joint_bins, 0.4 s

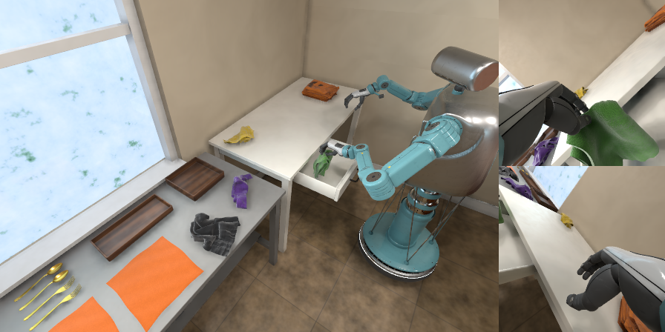R joints 39 45 -21 112 50 -67 8, 561 -243 941, 22 10 -97, 87 43 24, 44, tips 15 17 124, 21 76 125, 4 77 126. L joints 48 59 -73 126 -16 -58 86, 519 211 871, 52 -6 -85, -85 10 -52, 1, tips 18 -42 122, 22 -60 126, 3 -57 125. Torso joints 270. Base. Camera 130 1331 1759, 49 -58 -65, -79 -61 -4

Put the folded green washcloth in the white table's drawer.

128 128 128 128 128 128 128 118 128 128 128 128 128 128 128 128 128 113 115 124 97 68 142 165 0 128 128 128 128 128 128 128 128 128 128 128 128 128
